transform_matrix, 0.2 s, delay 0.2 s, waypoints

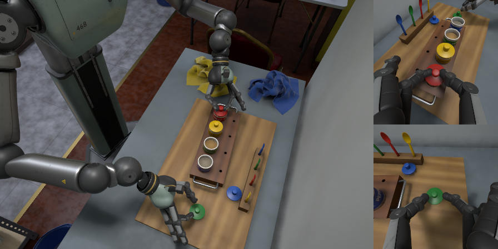R 627 -202 888, 69 28 -67, 38 -92 1, 27, tips 0 -23 145, 23 103 129, 0 21 147, -23 98 134. L 509 150 920, 47 -58 -66, -78 -62 -1, 11, tips 0 15 143, 23 -77 145, 0 -13 146, -23 -87 141. Base. Camera 751 -401 1664, -33 46 -83, 81 59 1
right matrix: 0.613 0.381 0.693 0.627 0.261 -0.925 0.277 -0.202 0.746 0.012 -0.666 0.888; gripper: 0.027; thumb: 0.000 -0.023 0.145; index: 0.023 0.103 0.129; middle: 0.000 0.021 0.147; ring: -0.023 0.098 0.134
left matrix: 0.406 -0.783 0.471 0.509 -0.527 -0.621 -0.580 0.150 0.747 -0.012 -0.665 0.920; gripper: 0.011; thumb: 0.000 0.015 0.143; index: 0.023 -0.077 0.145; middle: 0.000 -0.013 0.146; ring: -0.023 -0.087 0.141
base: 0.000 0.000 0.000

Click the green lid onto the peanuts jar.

right matrix: 0.612 0.391 0.687 0.630 0.268 -0.920 0.285 -0.201 0.744 0.010 -0.668 0.888; index: 0.023 0.102 0.130; ring: -0.023 0.103 0.129
left matrix: 0.419 -0.785 0.457 0.510 -0.546 -0.620 -0.564 0.150 0.726 -0.013 -0.688 0.930; gripper: 0.000; thumb: 0.000 -0.008 0.133; index: 0.023 -0.077 0.146; middle: 0.000 0.023 0.123
